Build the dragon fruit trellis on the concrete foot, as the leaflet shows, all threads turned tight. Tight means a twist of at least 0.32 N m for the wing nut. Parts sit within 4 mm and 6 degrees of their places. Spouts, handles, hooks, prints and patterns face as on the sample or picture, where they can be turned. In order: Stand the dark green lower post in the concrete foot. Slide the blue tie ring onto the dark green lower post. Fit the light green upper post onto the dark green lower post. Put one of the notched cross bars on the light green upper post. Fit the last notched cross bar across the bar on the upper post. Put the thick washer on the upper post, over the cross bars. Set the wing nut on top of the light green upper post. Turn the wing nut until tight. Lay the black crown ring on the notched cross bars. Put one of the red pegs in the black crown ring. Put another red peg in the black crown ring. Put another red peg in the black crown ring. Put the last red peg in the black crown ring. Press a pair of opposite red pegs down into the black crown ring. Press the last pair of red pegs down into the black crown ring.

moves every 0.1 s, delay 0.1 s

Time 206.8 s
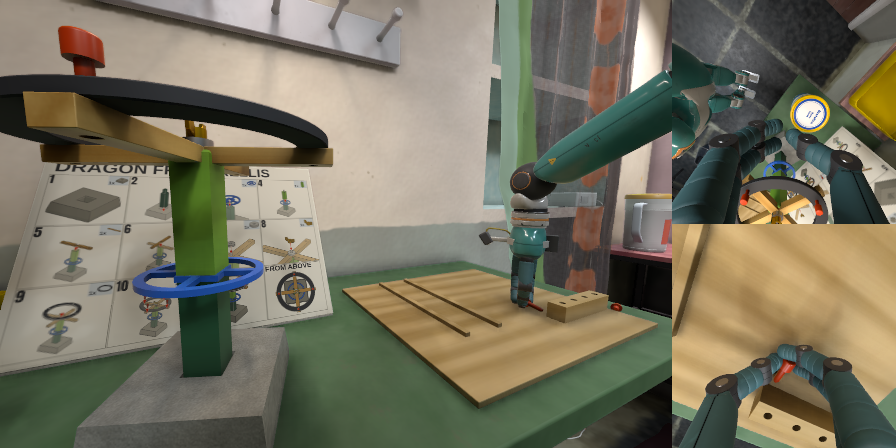C505 R594549370500600500556500583001t500490644i512501644m488516647e611454308 L425463256500600500417500556003t500511645i512491646m488491646e412410182 E460506

R500481500499503501500
R499478500498508502500
R491476498495518504500
R481473496492528506500
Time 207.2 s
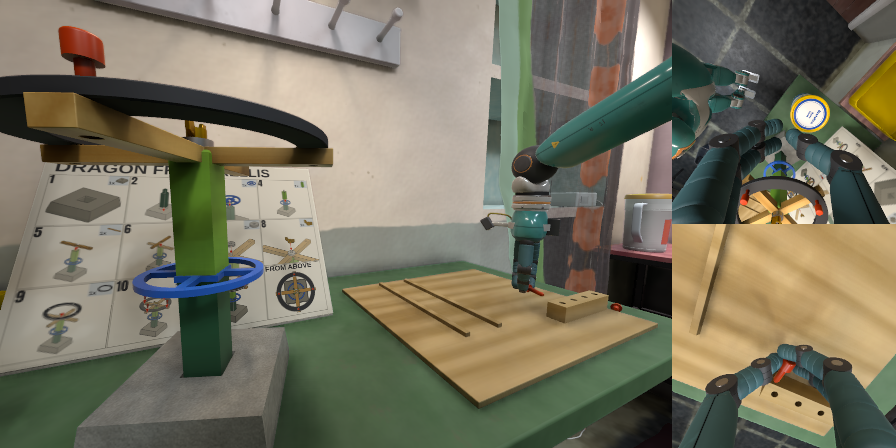C505 R594540370498600498564503577001t500490644i512501644m488516647e613452306 L425463256500600500417500556003t500511645i512491646m488491646e413410182 E460506

R473474494490533506500
R467476493488534505500
R465478492487534504500
R465479492487534503500
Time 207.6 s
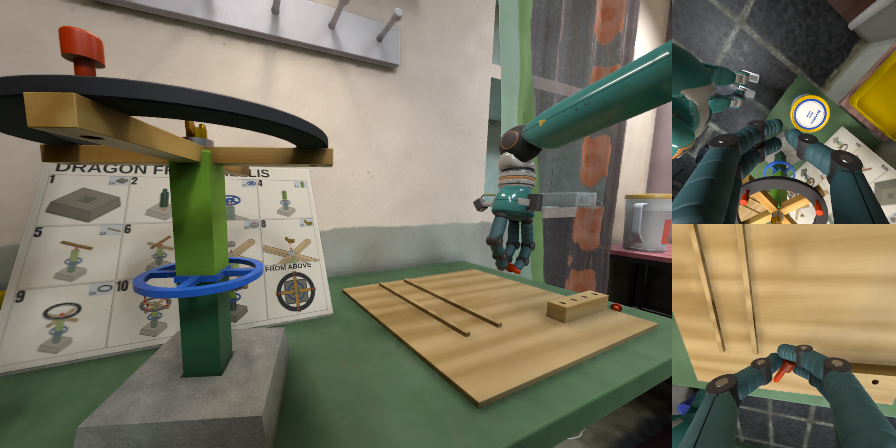C505 R581529367486598486592518535001t500490644i512501644m488516647e612452306 L425463256500600500417500556003t500511645i512491646m488491646e413410182 E460506

R466479492485534503500
R465478492484534502500
R465478492483533500500
R466478492482533499500
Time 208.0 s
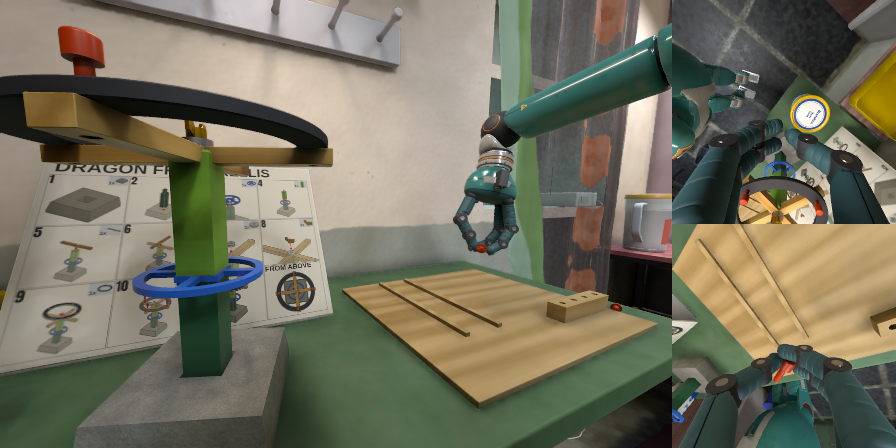C505 R565520363473593476596522481001t500490644i512501644m488516647e609453309 L425463256500600500417500556003t500511645i512491646m488491646e412410182 E460506

R465478492481532499500
R466478492480531498500
R465479492479531497500
R466479493478530496500
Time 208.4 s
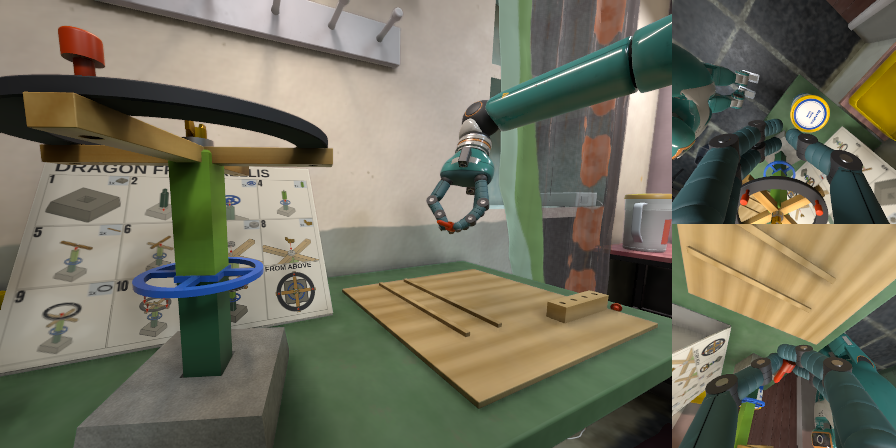C505 R550510360462586466575507434001t500490644i512501644m488516647e605454313 L425463256500600500417500556003t500511645i512491646m488491646e413410182 E460506

R465478493477529495500e487499509 Le500500501
R466479492476528494500e487497508
R465478492475527493500
R465479492474526493500
